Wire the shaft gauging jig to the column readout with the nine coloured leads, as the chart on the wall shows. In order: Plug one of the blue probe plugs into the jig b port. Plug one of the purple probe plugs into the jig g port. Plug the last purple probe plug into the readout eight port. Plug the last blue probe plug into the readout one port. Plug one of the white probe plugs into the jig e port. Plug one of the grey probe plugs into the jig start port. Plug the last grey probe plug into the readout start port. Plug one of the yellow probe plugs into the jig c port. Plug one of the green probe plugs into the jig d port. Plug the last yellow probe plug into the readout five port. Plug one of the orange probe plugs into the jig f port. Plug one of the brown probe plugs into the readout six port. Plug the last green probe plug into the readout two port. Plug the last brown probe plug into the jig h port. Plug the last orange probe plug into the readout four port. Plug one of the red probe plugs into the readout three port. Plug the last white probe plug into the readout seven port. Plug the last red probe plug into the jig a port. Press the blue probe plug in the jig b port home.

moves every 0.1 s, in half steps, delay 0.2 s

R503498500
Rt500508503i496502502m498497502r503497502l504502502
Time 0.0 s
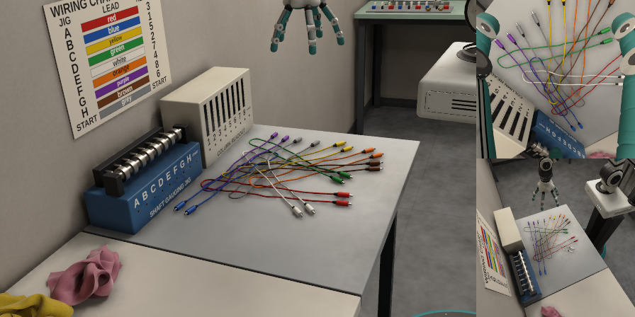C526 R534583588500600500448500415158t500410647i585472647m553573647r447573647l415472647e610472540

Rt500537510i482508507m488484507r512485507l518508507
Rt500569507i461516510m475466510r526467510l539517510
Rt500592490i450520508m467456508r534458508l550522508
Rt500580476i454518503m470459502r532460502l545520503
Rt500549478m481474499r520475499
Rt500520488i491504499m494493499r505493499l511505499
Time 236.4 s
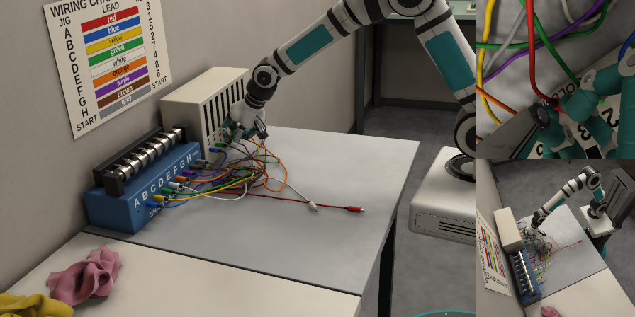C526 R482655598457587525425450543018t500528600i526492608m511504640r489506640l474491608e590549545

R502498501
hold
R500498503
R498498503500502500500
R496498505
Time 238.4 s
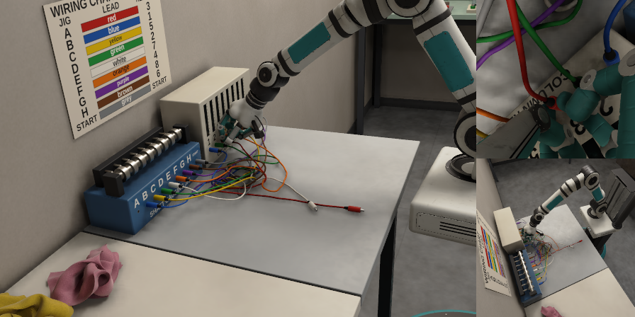C526 R477655600444581520433442546017t500528600i526492608m511499636r489499636l474491608e589550548

R490496503524500495500
R492494504523500493500
R489494504523500493500
R491496506524500495500
R488496506520500497500
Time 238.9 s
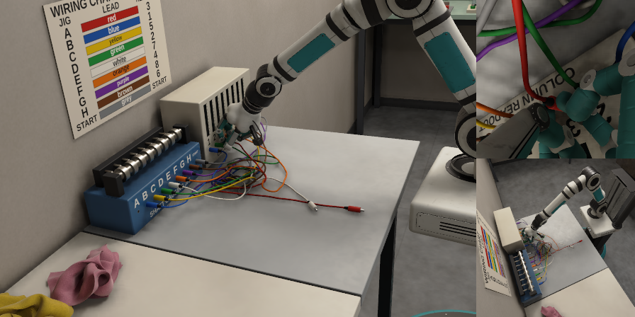C526 R477655600450579537428439534017t500528600i526492608m511498635r489498636l474491608e587551545

R490496507502500504500
R492496507486500509500
R493496510479500511500
R491496508480500513500
R490494507488500509500
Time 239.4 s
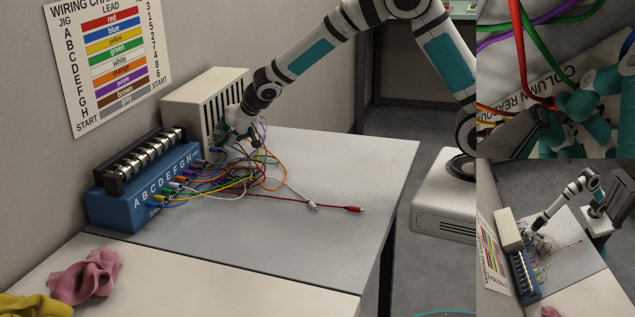C526 R476655601448578535430438535017t500528600i526492608m511497635r489498635l474491608e587551546

R494496505
R507496498
R518496493
R515496494
hold
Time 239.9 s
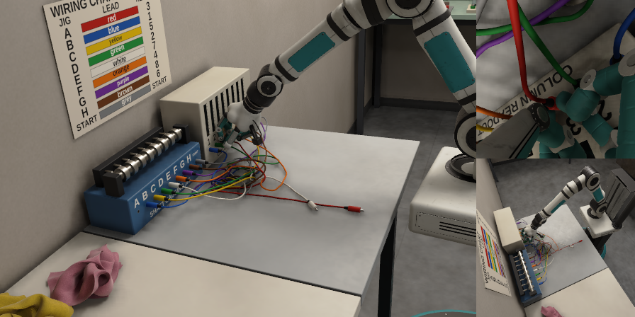C526 R477655600446578531432437538017t500528600i526492608m511501638r489502638l474491608e589550546

hold
Rm485501495r515500494
Rm503507500r496507500
Rm502508500r498508500
Rm501509500r498509500
Rm502509500r497508500
Rm505512505r495511505
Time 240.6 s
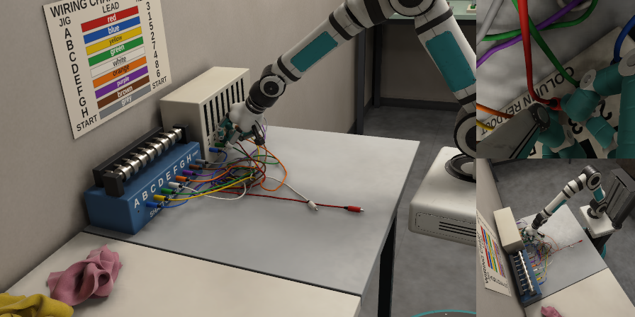C526 R478654600445578531432437538023t500528600i526492608m512508638r488510639l474491608e590549545

Rm503507505r498506505
Rm499503504r501502504
R502498501m497502503r501500503
Rm496503503r500501502
Rm497505503r499501502
